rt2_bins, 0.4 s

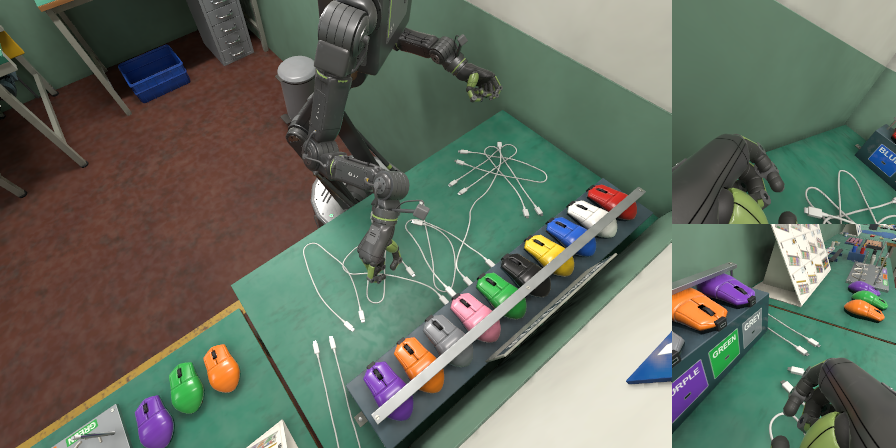R 322 -599 84, 46 -19 -87, -38 -92 -1, 10, tips 17 29 106, 18 64 107, 6 43 74, -10 40 66, -22 39 60. L 402 72 96, 50 -72 -47, -82 -57 0, 10, tips 17 -29 106, 17 -65 108, 6 -43 74, -10 -40 66, -21 -39 59. Base. Camera 361 -889 855, -25 42 -87, 90 42 -5

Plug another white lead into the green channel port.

0 92 61 119 128 130 148 230 128 128 128 128 128 128 128 128 128 128 128 128 128 128 128 128 128 128 128 128 128 229 128 128 128 128 128 128 128 128 128 128 128 128 128 128 128 128 128 128
